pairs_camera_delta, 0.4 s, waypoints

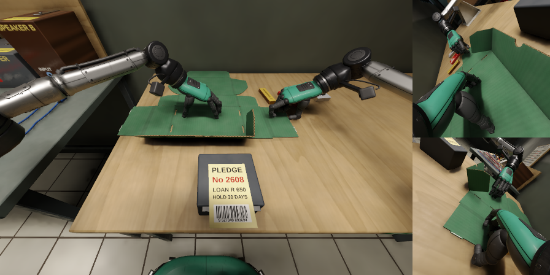R 266 -68 492, -13 64 76, -99 -11 -7, 30, tips 16 16 108, 16 77 108, 6 43 74, -10 40 66, -21 39 59. L -18 -78 488, 3 59 81, -100 2 2, 96, tips 11 13 122, 21 -102 125, 3 -103 124, -12 -104 122, -28 -102 103. Base. Head 0 30. Camera 333, 0 -65 -76

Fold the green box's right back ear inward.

R: position x=-8 y=-13 z=-10 rotation rx=-0.3 ry=+5.0 rz=-4.9 grip=-15 thumb thumb_x=-2 thumb_y=+5 thumb_z=-3 index index_x=+0 index_y=+0 index_z=+0 middle middle_x=+0 middle_y=+0 middle_z=+0 ring ring_x=+0 ring_y=+0 ring_z=+0 little little_x=+0 little_y=+0 little_z=+0 | L: position x=-2 y=+15 z=+15 rotation rx=-1.5 ry=-0.9 rz=+1.2 grip=-10 thumb thumb_x=+4 thumb_y=-5 thumb_z=+1 index index_x=+1 index_y=+1 index_z=+1 middle middle_x=+1 middle_y=+1 middle_z=+2 ring ring_x=+0 ring_y=+0 ring_z=+0 | base forward=+0 left=+0 turn_left=+0.0 | head pan=-0.3 tilt=-0.4
